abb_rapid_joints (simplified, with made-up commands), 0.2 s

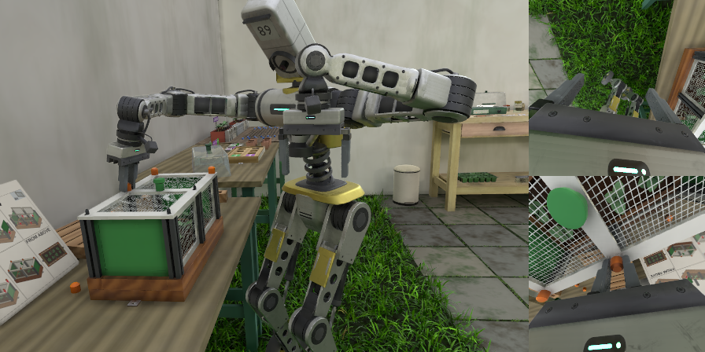R joints 97 16 -96 64 -95 93 -72, 569 -122 218, 12 -19 -97, 87 50 1, 21. L joints 113 80 -94 115 -78 106 -113, 348 361 292, 0 0 -100, 50 -87 0, 110. Torso joints 397. Base. Camera 873 867 457, -60 -76 -23, -78 63 -5
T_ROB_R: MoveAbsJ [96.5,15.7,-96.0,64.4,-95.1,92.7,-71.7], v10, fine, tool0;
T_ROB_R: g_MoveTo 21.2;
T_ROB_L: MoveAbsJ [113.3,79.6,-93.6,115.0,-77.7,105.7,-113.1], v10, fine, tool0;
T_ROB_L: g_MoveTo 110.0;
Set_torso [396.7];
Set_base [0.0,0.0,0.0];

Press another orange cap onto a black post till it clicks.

T_ROB_R: MoveAbsJ [94.9,15.7,-96.7,63.9,-95.4,91.2,-72.0], v60, fine, tool0;
T_ROB_R: g_MoveTo 0.4;
T_ROB_L: MoveAbsJ [113.3,79.0,-93.7,114.3,-77.6,105.8,-113.2], v20, fine, tool0;
Set_torso [395.2];
Set_base [-0.2,0.0,0.0];
